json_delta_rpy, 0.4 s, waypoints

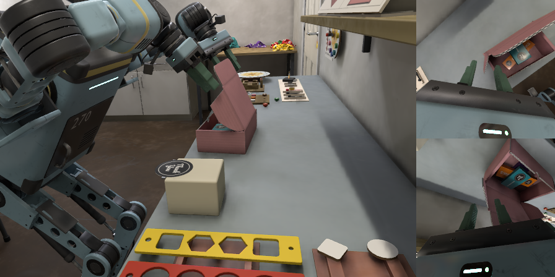R 522 -83 191, 60 13 -79, -55 78 -29, 40. L 545 153 191, 56 -23 -80, -69 -65 -30, 40. Base. Camera 687 -851 349, -21 91 -36, 98 20 -7

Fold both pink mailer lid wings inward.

{"right": {"position": {"x": 13.9, "y": 3.5, "z": -21.6}, "rotation": {"roll": 0.5, "pitch": -0.2, "yaw": -1.2}, "grip": 0.23}, "left": {"position": {"x": 13.2, "y": -7.9, "z": -19.2}, "rotation": {"roll": -0.5, "pitch": 0.1, "yaw": 1.4}, "grip": 0.20}, "base": {"forward": 0.1, "left": 0.1, "turn_left": 0.0}}
